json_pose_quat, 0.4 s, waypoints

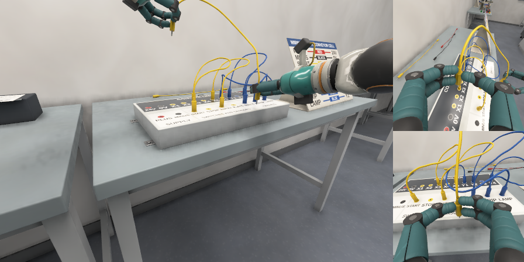R 649 -165 911, 84 47 -27, 49 -87 -2, 5, tips 0 -13 130, 12 8 130, -12 12 131. L 739 65 1084, 65 -63 -43, -69 -72 2, 6, tips 0 13 130, 12 -8 131, -12 -11 132. Base. Head 0 23. Camera 193 0 983, 92 0 -39, 0 -100 0
{"right": {"position": [0.649, -0.165, 0.911], "rotation": [0.159, -0.773, -0.195, -0.582], "gripper": 0.005, "thumb": [0.000, -0.013, 0.130], "index": [0.012, 0.008, 0.130], "middle": [-0.012, 0.012, 0.131]}, "left": {"position": [0.739, 0.065, 1.084], "rotation": [0.206, 0.786, -0.311, 0.492], "gripper": 0.006, "thumb": [0.000, 0.013, 0.130], "index": [0.012, -0.008, 0.131], "middle": [-0.012, -0.011, 0.132]}, "base": [0.000, 0.000, 0.000], "head": [0.001, 0.401]}

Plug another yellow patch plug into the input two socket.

{"right": {"position": [0.684, -0.146, 0.908], "rotation": [0.155, -0.779, -0.201, -0.573], "gripper": 0.000, "thumb": [0.000, 0.007, 0.116], "index": [0.012, -0.006, 0.120], "middle": [-0.012, -0.006, 0.120]}, "left": {"position": [0.743, 0.062, 1.004], "rotation": [0.250, 0.740, -0.342, 0.522], "gripper": 0.000, "thumb": [0.000, -0.006, 0.116], "index": [0.012, 0.005, 0.121], "middle": [-0.012, 0.007, 0.120]}}
